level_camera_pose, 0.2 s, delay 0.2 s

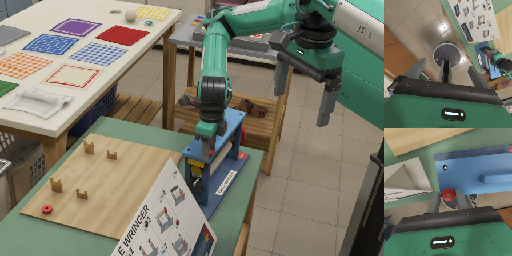R 82 778 1048, 0 100 0, 38 0 93, 39. L 217 407 708, 0 100 0, -48 0 88, 110. Base. Camera 999, 2 55 83, 100 -4 0
R520694512500600500538500593039 L554602427500600500452500588110 B500500500

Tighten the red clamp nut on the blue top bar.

R520694512500600501451500587039
